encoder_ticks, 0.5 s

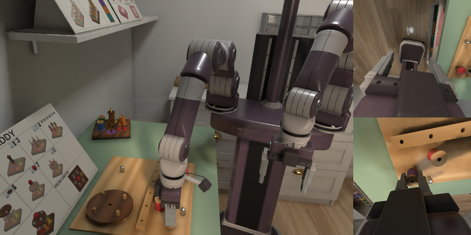R joints 3 41 29 73 0 36 71, 516 -216 824, 0 0 -100, -96 -28 0, 30. L joints -21 16 23 101 0 41 21, 411 55 955, 0 0 -100, 0 -100 0, 94. Torso joints 683. Base. Camera 1037 -24 1377, -86 -31 -41, -36 93 4
2086,2517,2381,2880,2043,2460,2852,30,1810,2230,2306,3192,2048,2512,2286,94,683,0,0,2048

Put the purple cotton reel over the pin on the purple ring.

2181,2350,2409,3020,2047,2455,2823,20,1810,2230,2306,3192,2048,2513,2286,94,683,0,0,2048
